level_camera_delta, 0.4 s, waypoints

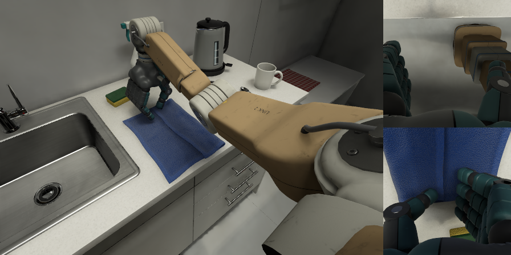R -146 481 630, -5 100 -5, -80 -6 -60, 35, tips 0 -32 180, 43 29 184, 14 29 184, -14 29 184, -43 29 184. L -425 397 -94, 0 100 0, 78 0 63, 156, tips 0 97 180, 43 -93 183, 14 -93 183, -14 -93 183, -43 -93 183. Camera 1433, 0 68 73, 100 0 0

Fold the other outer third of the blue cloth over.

R528468496509501510501t500499500i500500500m500500500r500500500l500500500 L500500500500500500500
